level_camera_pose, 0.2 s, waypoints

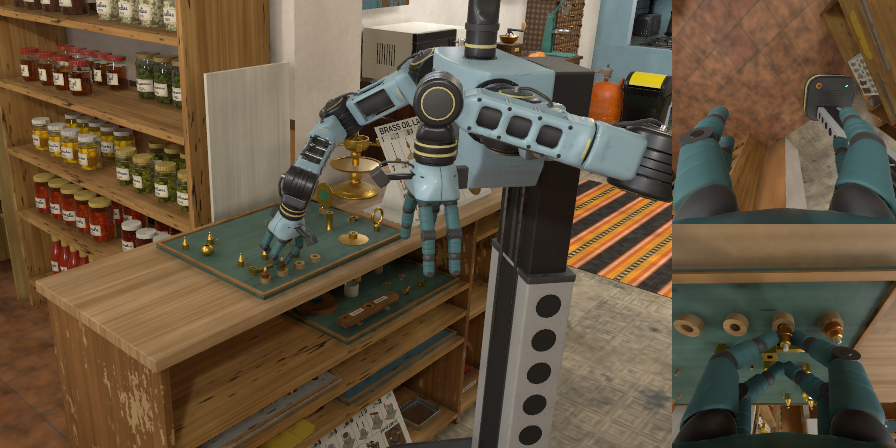R -129 701 1537, -26 93 25, -68 0 -73, 11, tips 19 -12 129, 19 14 131, -19 5 128, -19 -5 127. L 142 416 954, 0 100 0, -16 0 99, 112, tips 19 66 131, 19 -66 131, -19 -66 131, -19 66 131. Base. Camera 751, 1 37 93, 100 -1 0
R468675634474593525432500427011t500500500i500500500m500500500r500500500 L536604488500600500484500599112t500500500i500500500m500500500r500500500 B500500500

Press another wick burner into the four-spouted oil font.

R468671634474593525432500427000t500525486i500459470m500469476r500531476
